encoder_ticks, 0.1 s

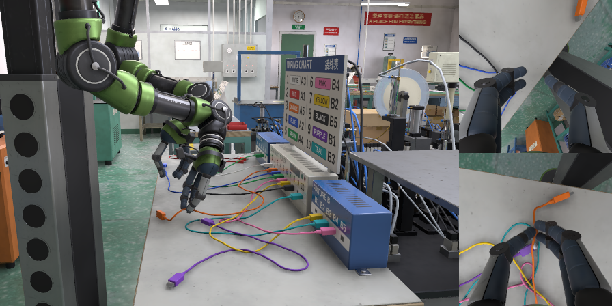R joints -45 -3 77 -34 -104 -83, 278 -87 47, -35 -19 -92, -50 87 1, 0, tips 0 -8 147, 12 7 148, -12 7 149. L joints -21 -26 103 45 -100 63, 182 75 82, -13 -13 -98, -71 -68 18, 29, tips 0 24 145, 12 -23 147, -12 -23 147. Torso joints 816. Base. Camera 497 -982 383, -13 97 -22, 99 13 0
1540,2015,2926,1663,859,1098,0,0,-8,147,12,7,148,-12,7,149,1807,1753,3216,2561,909,2768,29,0,24,145,12,-23,147,-12,-23,147,816,0,0,2048

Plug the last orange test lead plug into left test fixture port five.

1540,2015,2926,1663,859,1098,0,0,4,143,12,0,145,-12,-2,145,1808,1753,3216,2561,909,2768,30,0,24,145,12,-23,146,-12,-23,147,816,0,0,2048
